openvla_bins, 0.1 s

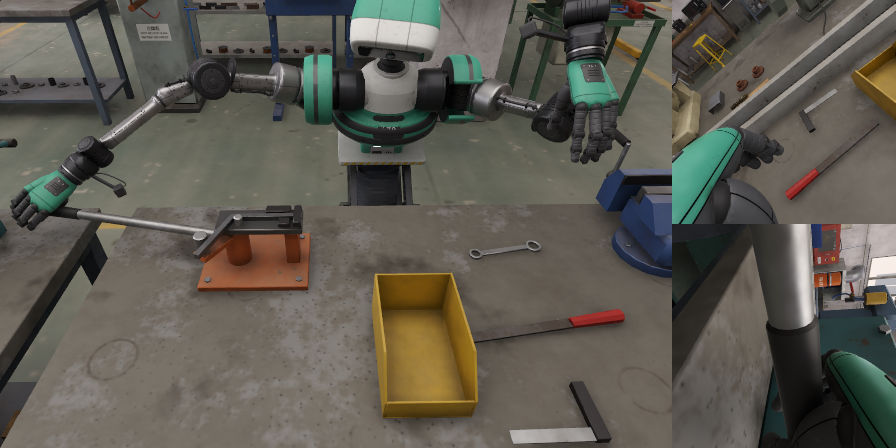R -729 -7 1036, -72 54 43, -14 49 -86, 20, tips 16 30 124, 21 64 125, 4 65 125, -12 65 122, -27 67 109. L 424 -156 790, 0 78 63, -2 -63 78, 96, tips 15 12 123, 21 -106 124, 4 -106 125, -13 -107 122, -28 -104 102. Camera 707, 0 -77 -64

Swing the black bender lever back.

128 128 128 128 128 128 11 128 128 128 128 128 128 128 128 128 128 128 128 128 128 128 128 128 128 128 128 128 255 128 128 128 128 128 128 128 128 128 128 128 128 128 128 128
